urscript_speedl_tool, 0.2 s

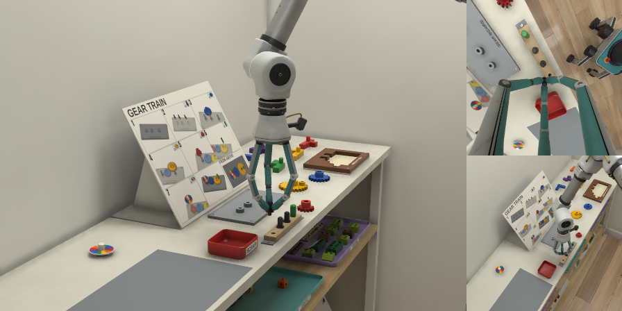R 82 535 1552, -1 100 0, 8 0 -100, 7, tips 0 -9 199, 9 5 200, -9 5 199. Base. Camera 611, 0 26 96, 100 0 0

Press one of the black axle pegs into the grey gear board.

speedl(in_tool([-0.069, -0.197, -0.021, 0.00, 0.00, 0.00]), a=5)
rq_move(255)
set_thumb([0.000, 0.000, 0.000])
set_index([0.000, 0.000, 0.000])
set_middle([0.000, 0.000, 0.000])
set_base([0.000, 0.000, 0.00])
